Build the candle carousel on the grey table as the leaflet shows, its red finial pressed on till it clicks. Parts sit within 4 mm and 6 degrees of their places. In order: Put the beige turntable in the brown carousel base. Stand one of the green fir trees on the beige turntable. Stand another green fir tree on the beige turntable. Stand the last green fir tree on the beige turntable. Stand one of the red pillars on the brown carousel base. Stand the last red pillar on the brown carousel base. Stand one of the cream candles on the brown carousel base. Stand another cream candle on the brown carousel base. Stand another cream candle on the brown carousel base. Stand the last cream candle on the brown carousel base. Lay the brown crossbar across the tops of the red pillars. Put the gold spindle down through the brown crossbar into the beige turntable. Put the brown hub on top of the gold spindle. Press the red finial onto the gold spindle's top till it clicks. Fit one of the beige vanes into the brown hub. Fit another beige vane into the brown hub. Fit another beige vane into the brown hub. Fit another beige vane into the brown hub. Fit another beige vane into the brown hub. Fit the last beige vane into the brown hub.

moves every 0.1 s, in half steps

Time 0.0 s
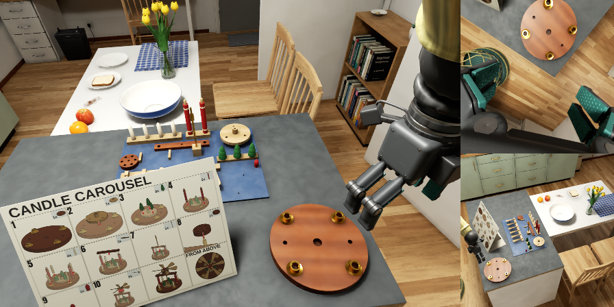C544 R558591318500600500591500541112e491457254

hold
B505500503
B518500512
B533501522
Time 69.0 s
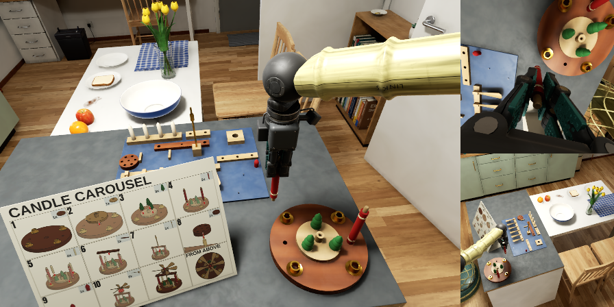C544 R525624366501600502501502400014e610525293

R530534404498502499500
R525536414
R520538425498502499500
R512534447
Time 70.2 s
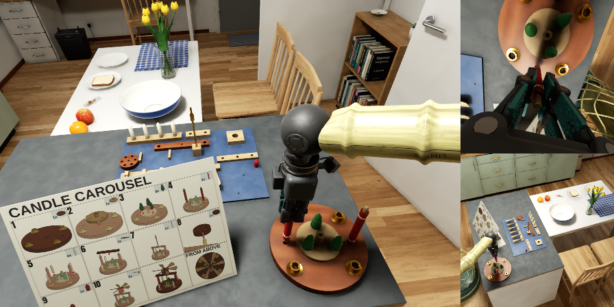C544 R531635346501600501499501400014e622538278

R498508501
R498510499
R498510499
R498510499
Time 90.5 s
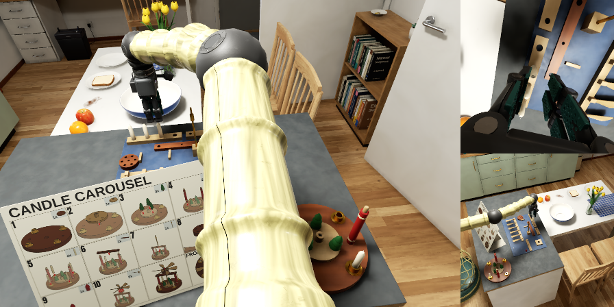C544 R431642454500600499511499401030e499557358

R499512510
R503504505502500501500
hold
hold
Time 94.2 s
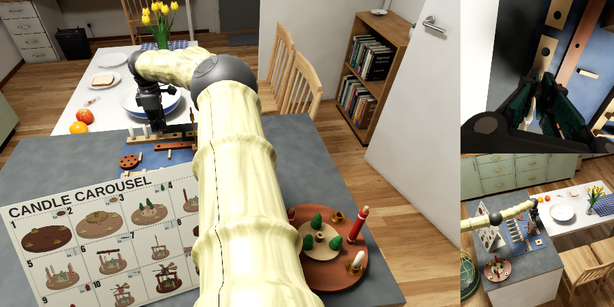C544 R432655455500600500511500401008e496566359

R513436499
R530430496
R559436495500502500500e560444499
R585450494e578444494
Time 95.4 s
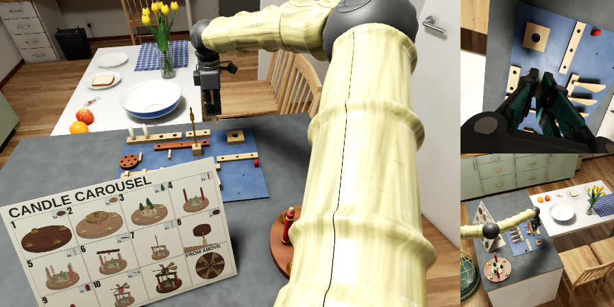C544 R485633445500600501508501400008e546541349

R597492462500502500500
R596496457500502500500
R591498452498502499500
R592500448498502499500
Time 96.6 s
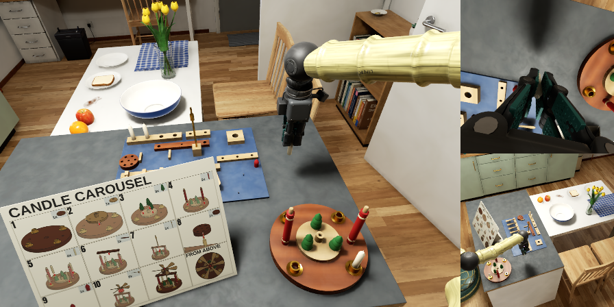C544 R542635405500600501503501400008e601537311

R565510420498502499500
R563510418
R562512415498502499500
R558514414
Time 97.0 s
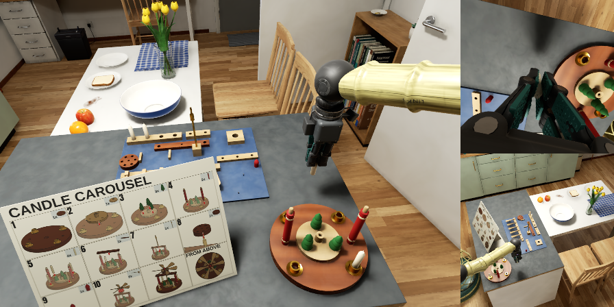C544 R556638387500600501501501400008e615542292

R555516411499502498500
R548518413
R542522420498502499500
R535524431
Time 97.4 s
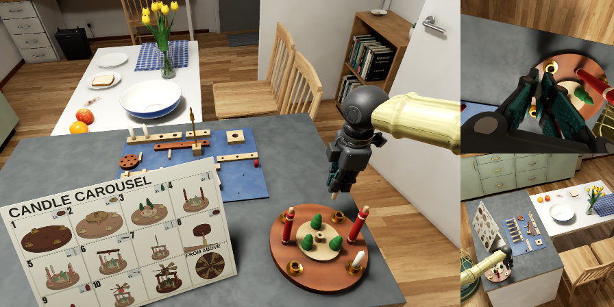C544 R566642369500600501500501400008e627552272

R525524451
R514522473
R505512489
hold
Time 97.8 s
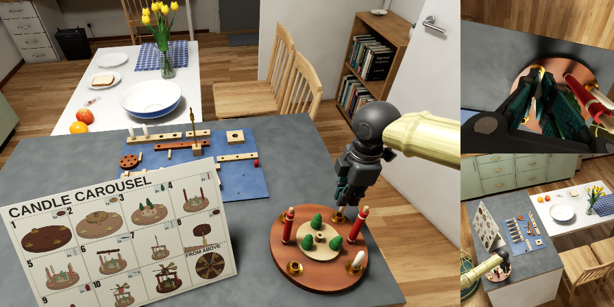C544 R569646363500600501500501400008e630558264

R496498499
hold
hold
hold
hold
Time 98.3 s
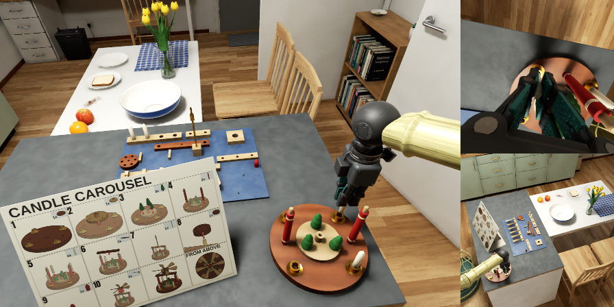C544 R569646363500600501500501400008e630558264

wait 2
R496500499
R496504501
R496508501
R496510499
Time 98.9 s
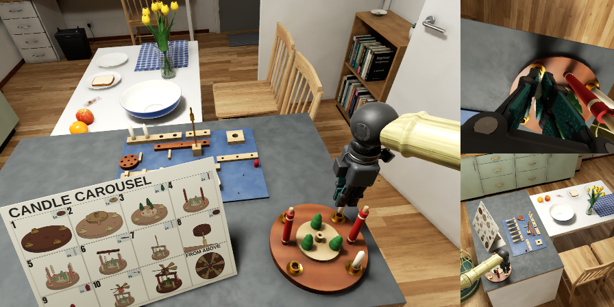C544 R569647363501600500500500400008e630557265

R498510499
R500510500
R500510500
R499510498
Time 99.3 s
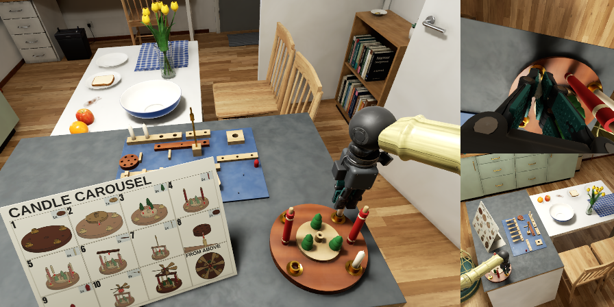C544 R569650363500600500500500400008e629557266

R498508499
R498508499
R498510499
R498510499
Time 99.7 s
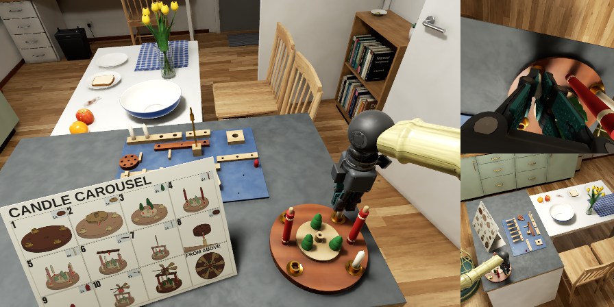C544 R569652363501600501500501400008e629557266

R500510500
R500512500
R498510499
hold
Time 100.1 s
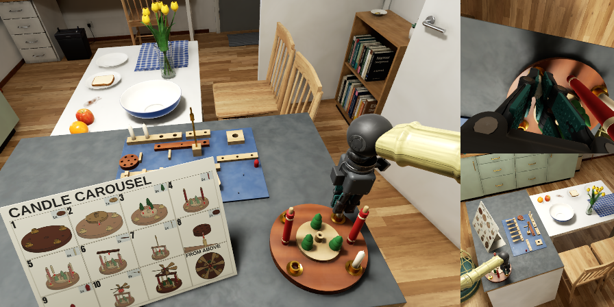C544 R569654363501600500500500400008e629557267

hold
R498502499500502500520
R500500500
hold
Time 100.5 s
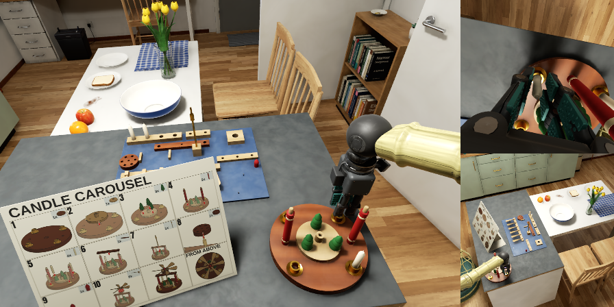C544 R569654363501600500499501400022e629557267

hold
hold
hold
hold
R498478499
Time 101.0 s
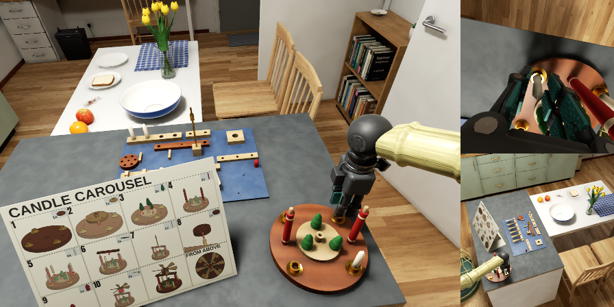C544 R569654363501600501499501400028e629557267

R496456499
R496446499
R489446501
R463456509500498500500
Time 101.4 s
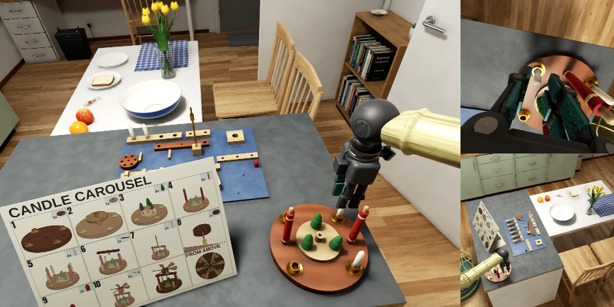C544 R568643363500600501499501400028e630557264

R433466517
R412474526
R399480531501498498503e456446588
R394484534
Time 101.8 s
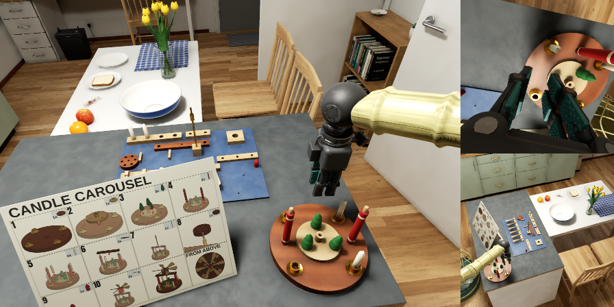C544 R551638369501600501500501400028e623546279

R394488534500498500500
R397490537499498502500
R399494539499498502500
R402494542
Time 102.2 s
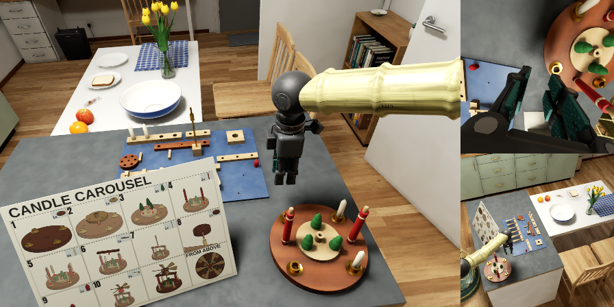C544 R528636377501600500502500400031e609535300

R399494544499498502500
R399494546
R403496547502498501500e424490575
R404498549502498501500
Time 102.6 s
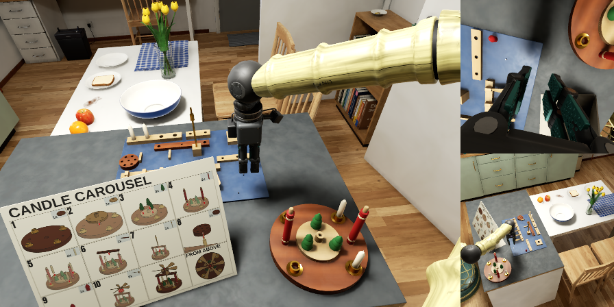C544 R506635387501600500503500400031e592530318

R406498551501498502500
R407498554502498501500
R407498556502498501500
R406500558502498501500
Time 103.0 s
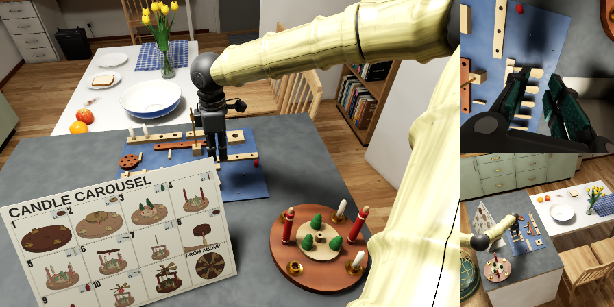C544 R485634399501600500505500400031e573529333

R408502558502498501500
R411502561501498502500
R413502564501498502500
R412502566502498501500
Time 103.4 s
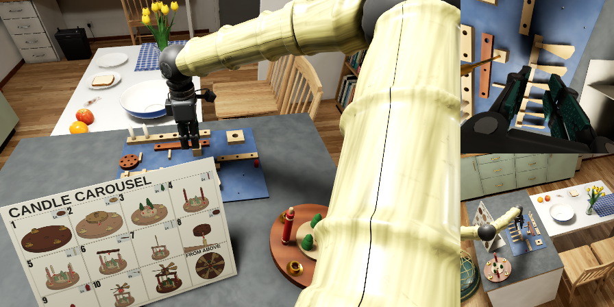C544 R465635412500600500506500400031e553533344

R414504566502498501500
R416506569502496501500
R417506571
R419508572
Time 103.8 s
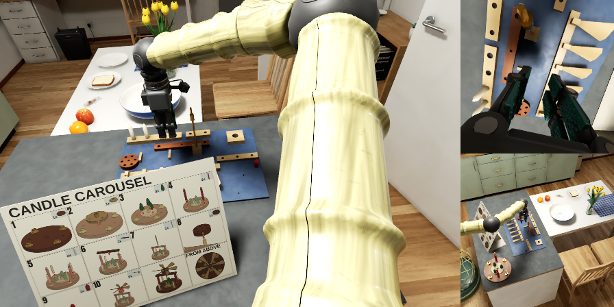C544 R446636427500600500508500400031e531539353

R420510574502498501500
R422510576
R424514577502498501500
R432516571
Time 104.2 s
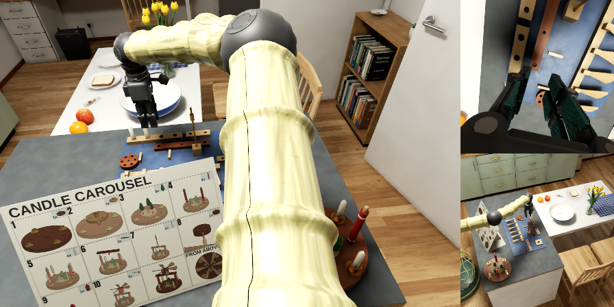C544 R428639443500600499510499400031e507551358

R442520561504498499500
R463522546
R480520530
R494510515
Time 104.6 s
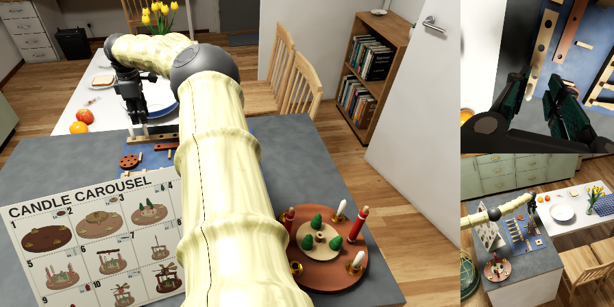C544 R418643453500600500510500401031e488562358

R501504504502500501500
hold
R502498501
hold
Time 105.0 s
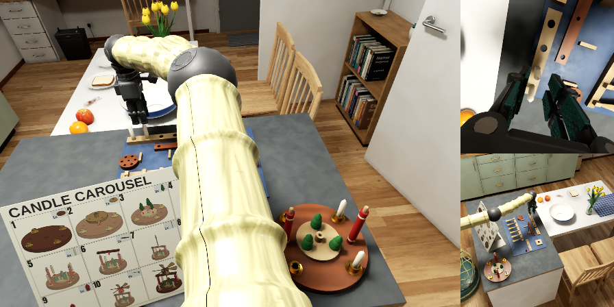C544 R418644454500600500511500401031e487562358

hold
R502500501
hold
hold
hold
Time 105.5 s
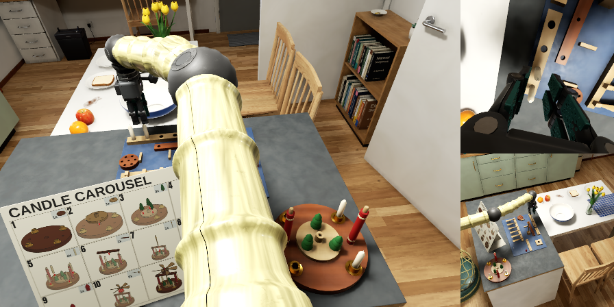C544 R419644454500600500510500401031e487562358

R502518501
R502538499
R501550498
R500548500
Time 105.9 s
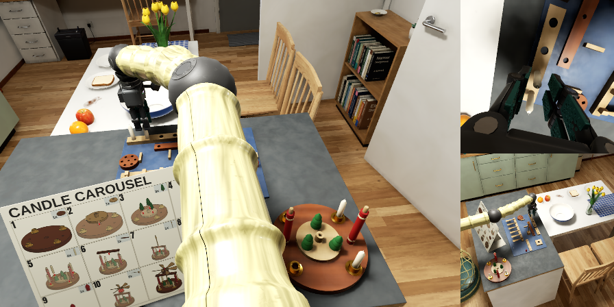C544 R419652454500600500510500401031e487567358

R500538500
R500528500
R501516498
hold
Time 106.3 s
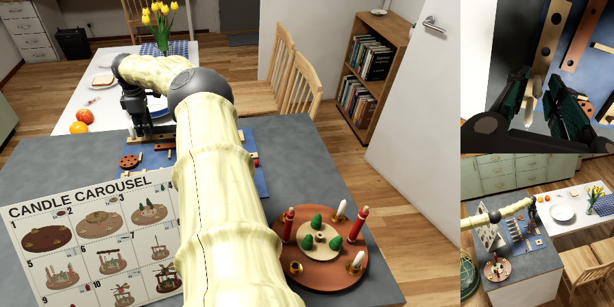C544 R419658454500600500510500401031e486571358

hold
R500498500500500500476
hold
hold
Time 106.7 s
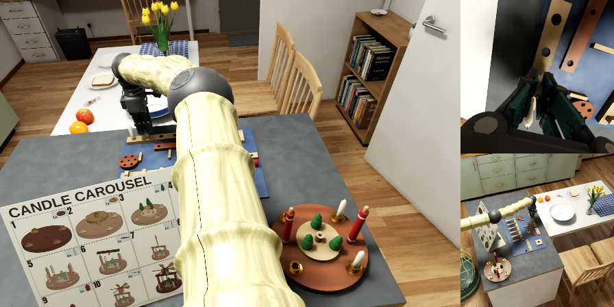C544 R419658454500600500510500401008e486571358

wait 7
R499500498
hold
hold
hold
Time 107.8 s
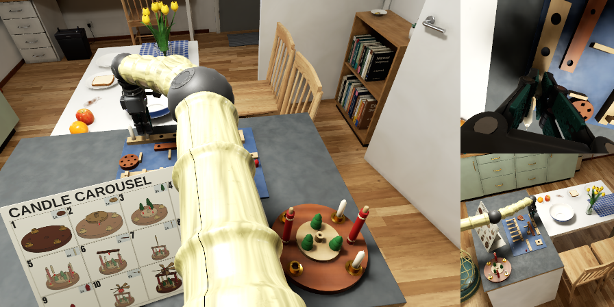C544 R419658454500600500510500401008e486571358

R498478499
R501454498
R508428494
R520414489
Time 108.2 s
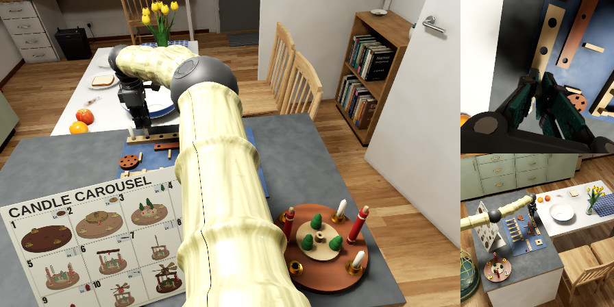C544 R420649453500600500510500401008e489565358

R539410477e568418502
R557416465
R572426455498502499500
R577436450
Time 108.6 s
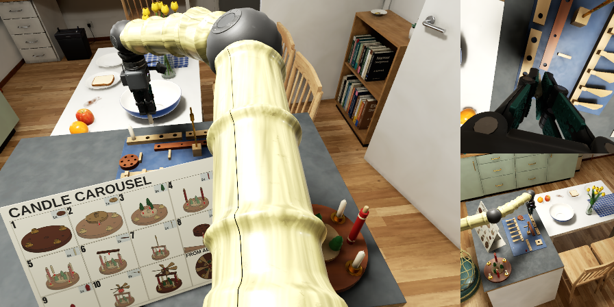C544 R431631446500600501510501401008e508546357

R580444447498502499500
R581450443
R582456439498502499500
R583460435498504499500
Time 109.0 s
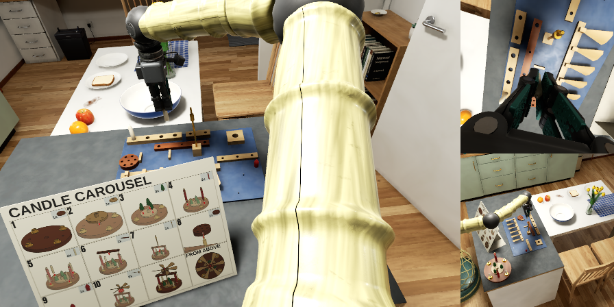C544 R448619434501600502509502400008e531533351

R582464433
R583466431
R583470429496502501500
R581474428
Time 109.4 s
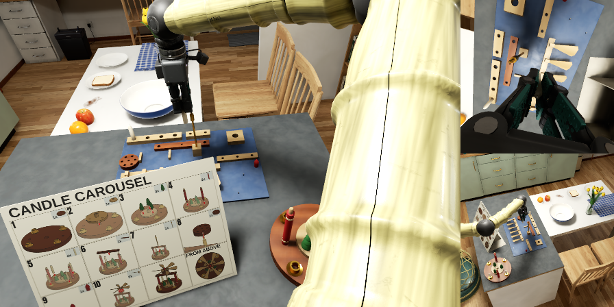C544 R466612419500600501507501400008e554525341

R580476426498502499500
R578478424
R577480421498502499500
R575484419498504499500
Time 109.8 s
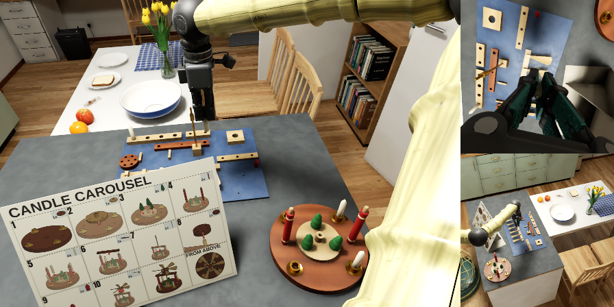C544 R483607402500600502506502400008e574520328

R576486417
R574488416
R571492413496502499500
R569494413
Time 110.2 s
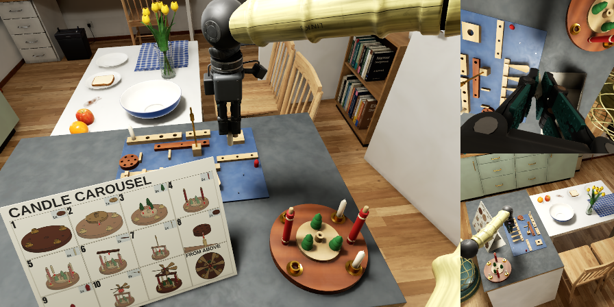C544 R499605384500600502504502400008e592520312

R567498412499502498500
R565502410
R563506409498502499500
R562508407498504499500
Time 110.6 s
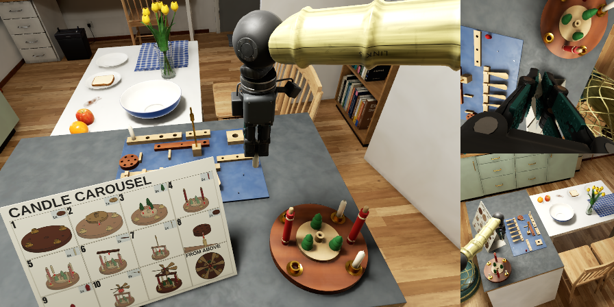C544 R513605364500600502503502400008e609526294

R558514408
R556522407498502499500
R553530409
R551540410496502499500
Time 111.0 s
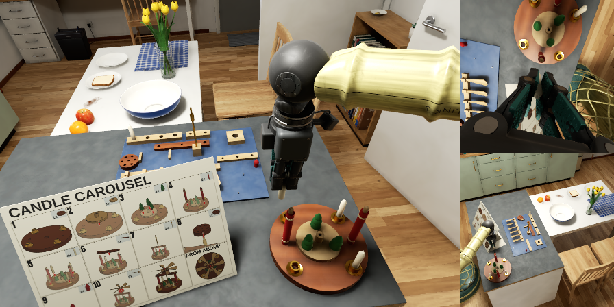C544 R526609344500600502501502400008e623539274

R544556419
R535572431498502499500
R523590454
R511602476
